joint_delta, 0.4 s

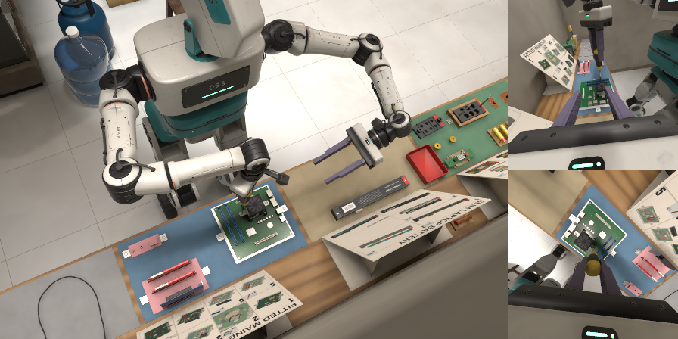R joints 104 18 -90 98 -76 93 49, 409 -29 204, -1 -1 -100, 51 -86 0, 28. L joints 55 69 -52 93 -40 75 -76, 447 209 225, -1 -90 -43, -100 1 0, 58. Torso joints 349. Base. Camera 770 -302 1335, -34 27 -90, 46 89 9

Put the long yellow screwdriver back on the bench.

R469502536504473528038472 B500500500
